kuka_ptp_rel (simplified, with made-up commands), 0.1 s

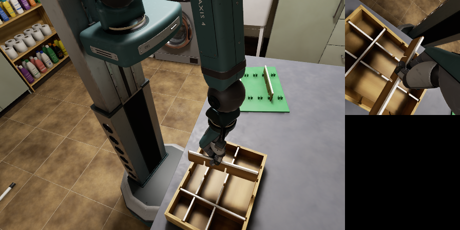R joints 16 49 119 15 162, 457 -121 131, 56 3 -83, -83 -1 -56, 0, tips 37 72 101, 20 55 126, 5 40 64. Torso joints 876. Base. Camera 557 -426 671, -45 51 -73, 82 56 -11

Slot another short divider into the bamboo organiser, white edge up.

PTP_REL {A1 0.22, A2 1.25, A3 -0.86, A4 -0.50, A5 0.72}
